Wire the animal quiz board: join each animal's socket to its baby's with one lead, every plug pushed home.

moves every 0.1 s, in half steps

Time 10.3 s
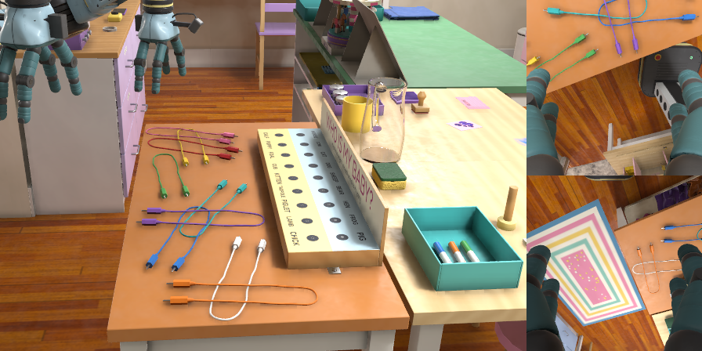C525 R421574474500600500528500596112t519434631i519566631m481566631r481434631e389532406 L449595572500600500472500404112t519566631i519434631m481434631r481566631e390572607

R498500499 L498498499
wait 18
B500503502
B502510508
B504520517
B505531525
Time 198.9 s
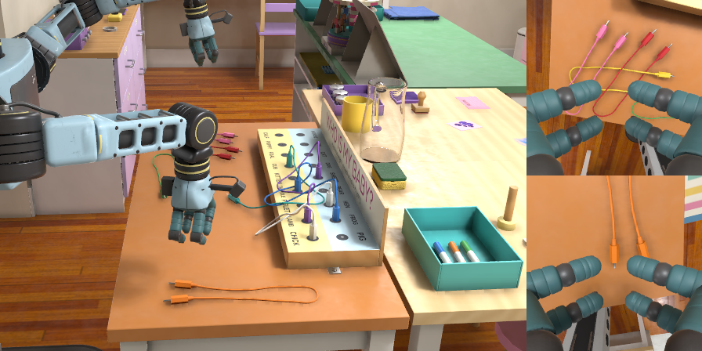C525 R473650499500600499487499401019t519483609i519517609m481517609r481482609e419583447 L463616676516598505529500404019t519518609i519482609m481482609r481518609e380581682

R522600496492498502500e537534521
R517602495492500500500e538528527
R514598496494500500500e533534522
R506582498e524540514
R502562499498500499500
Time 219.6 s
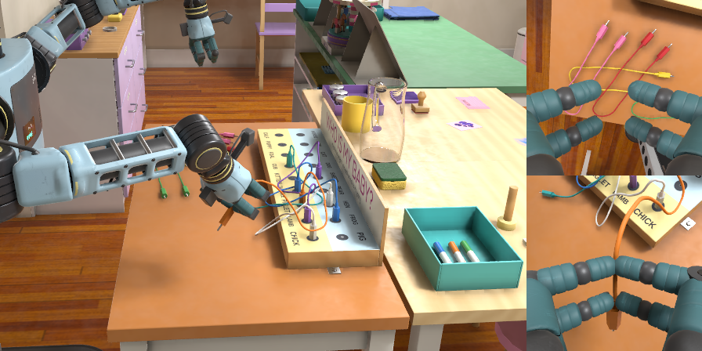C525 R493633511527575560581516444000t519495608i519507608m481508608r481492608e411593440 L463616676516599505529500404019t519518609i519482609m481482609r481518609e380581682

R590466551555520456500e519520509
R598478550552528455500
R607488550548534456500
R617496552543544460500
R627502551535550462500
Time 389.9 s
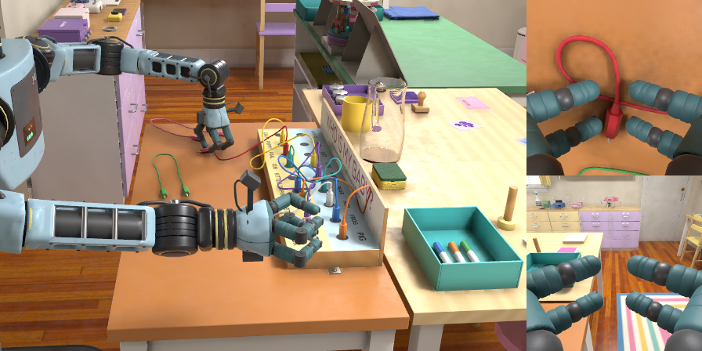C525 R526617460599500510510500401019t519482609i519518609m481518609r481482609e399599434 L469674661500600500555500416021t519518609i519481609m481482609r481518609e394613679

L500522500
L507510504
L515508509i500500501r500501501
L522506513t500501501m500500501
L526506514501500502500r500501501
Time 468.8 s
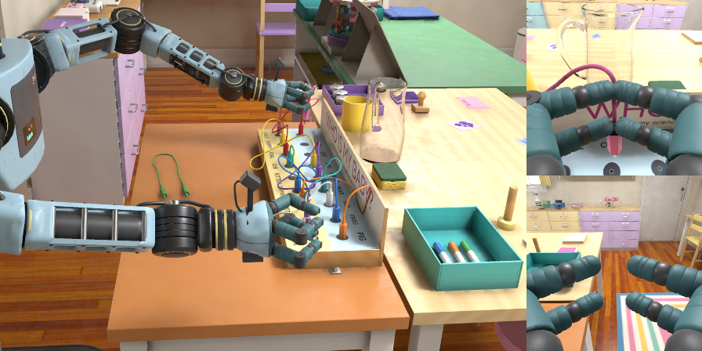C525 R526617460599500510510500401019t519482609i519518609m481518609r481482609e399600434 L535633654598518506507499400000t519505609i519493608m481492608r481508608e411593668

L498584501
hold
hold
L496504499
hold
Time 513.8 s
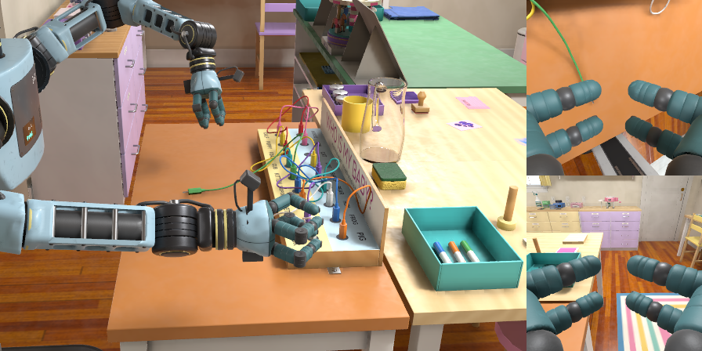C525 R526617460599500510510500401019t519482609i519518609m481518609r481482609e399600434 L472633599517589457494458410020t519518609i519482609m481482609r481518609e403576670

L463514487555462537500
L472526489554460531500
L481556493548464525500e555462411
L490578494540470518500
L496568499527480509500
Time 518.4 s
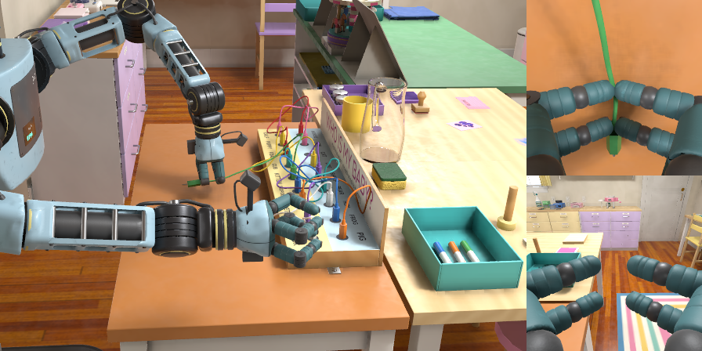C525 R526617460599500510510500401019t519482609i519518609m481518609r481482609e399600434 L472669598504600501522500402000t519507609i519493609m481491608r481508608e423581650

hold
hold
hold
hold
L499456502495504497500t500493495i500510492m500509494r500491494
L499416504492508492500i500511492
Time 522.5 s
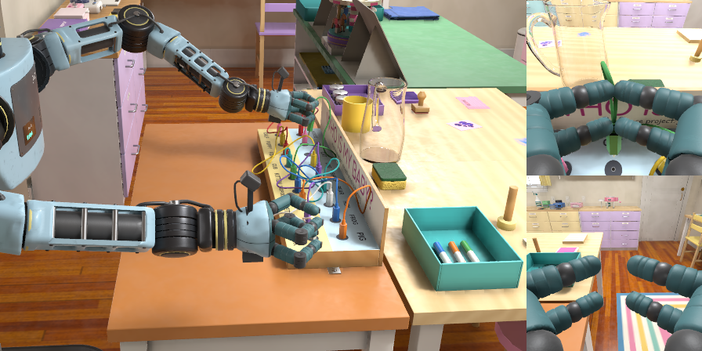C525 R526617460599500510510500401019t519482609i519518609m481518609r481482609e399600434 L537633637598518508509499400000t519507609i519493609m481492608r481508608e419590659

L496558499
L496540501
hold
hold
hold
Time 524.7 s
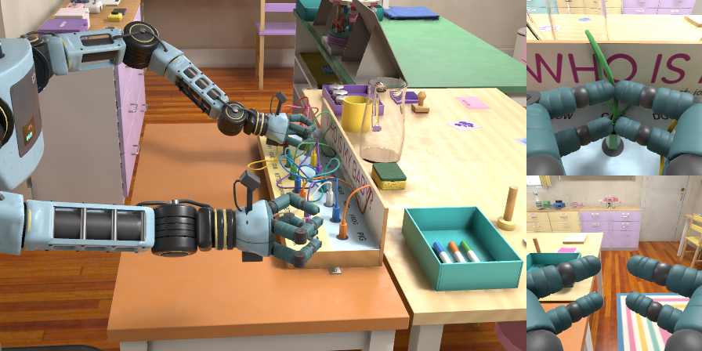C525 R526616460599500510510500401019t519482609i519518609m481518609r481482609e399600434 L536649637597520511511500401000t519507609i519493609m481492608r481508608e421599657

L496526501
L498526501
L498524501i500510492m500509494
Lt500495497i500507495m500506497r500494497
Lt500497498i500504497m500503498r500498498
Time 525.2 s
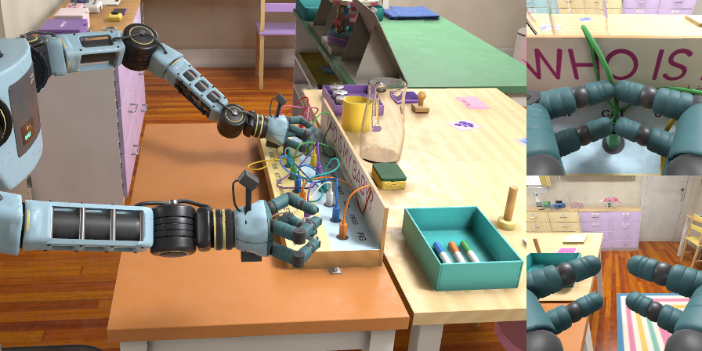C525 R525616460599500510510500401019t519482609i519518609m481518609r481482609e399600435 L536650637598519511511500401000t519507609i519493609m481492608r481508608e422601657

Lt500497499m500502499r500498499
hold
hold
L498512501
L498500501
L498498501t500501499i500501498m500500499r500501500
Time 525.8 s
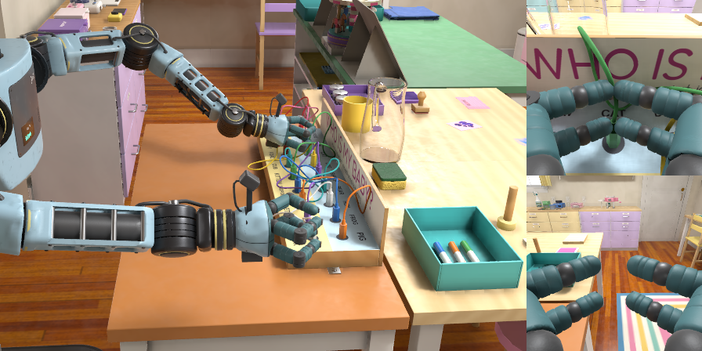C525 R526617460599500510510500401019t519482609i519518609m481518609r481482609e399600435 L536650637597520511511500401000t519507609i519492609m481491608r481508608e422600657

Lt500507500i500495500m500495501r500506501
Lt500510500i500491500m500492501r500509501
Lt500510500i500491500m500492501r500509501
Lt500506500m500493501
Lm500497500
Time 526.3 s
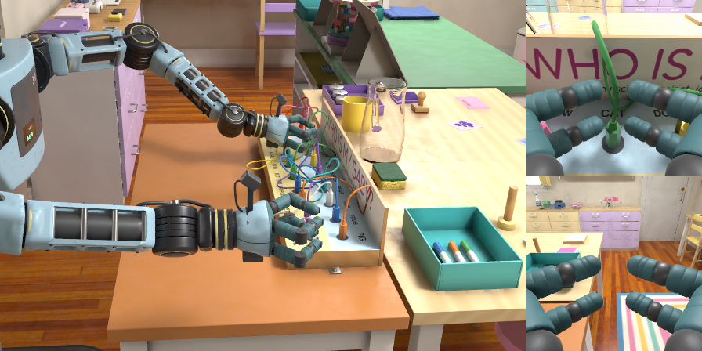C525 R526617460599500510510500401019t519482609i519518609m481518609r481482609e399600434 L536650637597520511511500401019t519518609i519483609m481482609r481517609e421600657

hold
Lm500501500
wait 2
L487496499
L475492498
L464486497
L458480497
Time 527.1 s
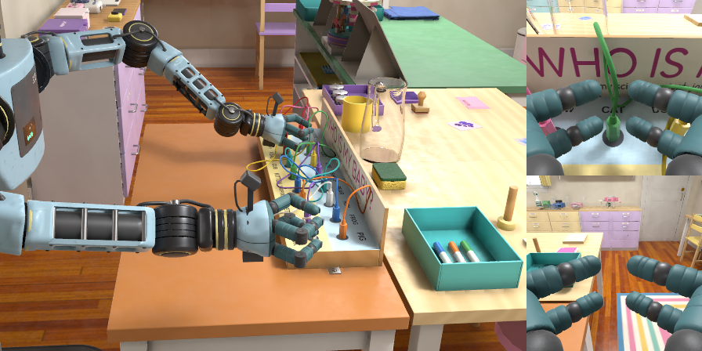C525 R526617460599500510510500401019t519482609i519518609m481518609r481482609e399600434 L533649637597520511511500401020t519518609i519482609m481483609r481518609e420599660

L458468497r500499500
L458452499t500502500i500498500m500497500r500502500
L459430501
L457414501t500506500i500494500m500494500r500506500
L444402500m500495500
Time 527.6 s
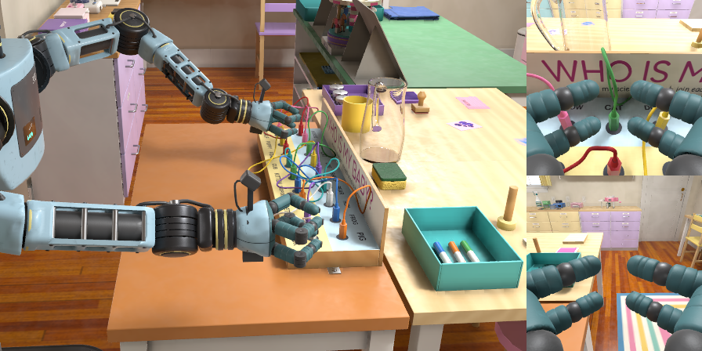C525 R526617460599500510510500401019t519482609i519518609m481518609r481482609e399600434 L526640636597520511511500401023t519520609i519481609m481480609r481520609e413591666

L432400502t500505500i500495500m500495500r500505500
L411408501t500504502i500495502m500495502r500504502
L397420501r500503502
L390438500t500507506i500492506m500493506r500507506
L395456501t500504503i500496503m500496503r500504503
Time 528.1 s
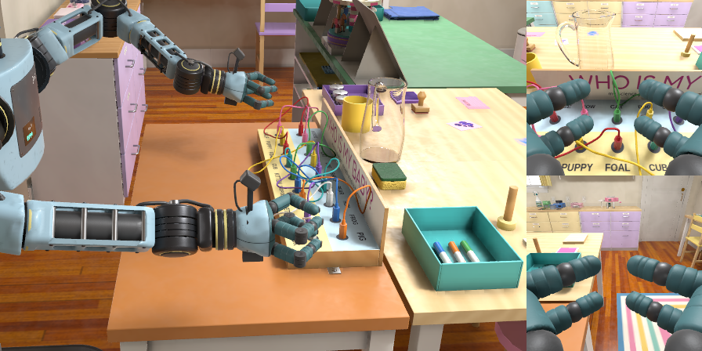C525 R526617460599500510510500401019t519482609i519518609m481518609r481482609e399600434 L507621636597520511511500401038t519527612i519473612m481473612r481527611e397584676

L409472501t500512510i500488510m500488510r500512510
L428482501
L454490500i500492507r500508507
Lt500502502
hold
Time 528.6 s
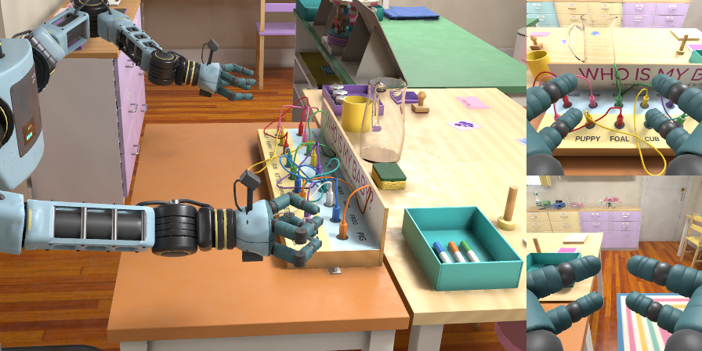C525 R526617460599500510510500401019t519482609i519518609m481518609r481482609e399600434 L494617636597520511511500401062t519539622i519461621m481461621r481539621e386586681

hold
hold
hold
hold
hold
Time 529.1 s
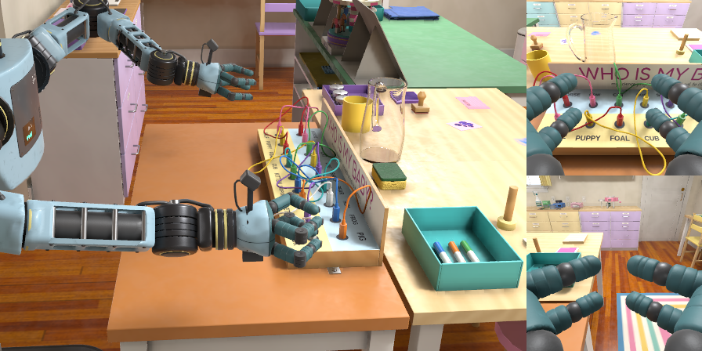C525 R526617460599500510510500401019t519482609i519518609m481518609r481482609e399600434 L494617636597520511511500401062t519539622i519461622m481461622r481539622e386586681

hold
hold
hold
hold
hold
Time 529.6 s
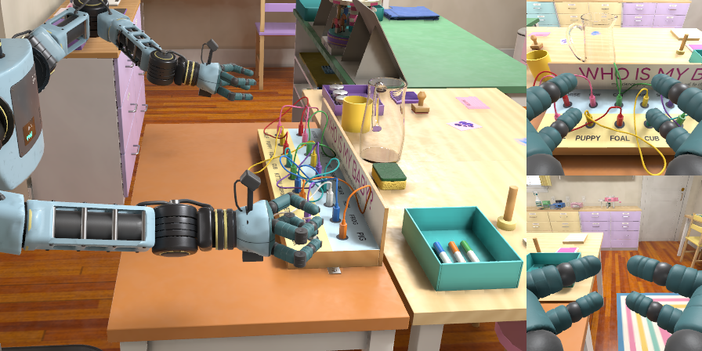C525 R526617460599500510510500401019t519482609i519518609m481518609r481482609e399600434 L494617636597520511511500401062t519539622i519461622m481461622r481539622e386586681

done
